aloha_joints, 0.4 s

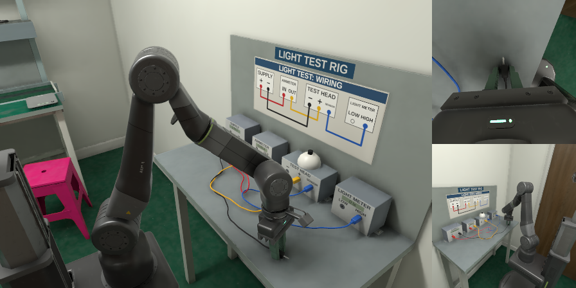R joints 22 28 102 -9 45 53, 422 -245 877, 4 -13 -99, -94 -35 1, 24. Torso joints 376. Base. Camera 16 -673 1537, 41 77 -49, 87 -49 -4
[0.392, 0.485, 1.780, -0.150, 0.792, 0.917, 0.21, 0.376, 0.000, 0.000, 0.000]

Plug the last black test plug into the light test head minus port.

[0.393, 0.482, 1.778, -0.148, 0.796, 0.915, 0.00, 0.376, 0.000, 0.000, 0.000]
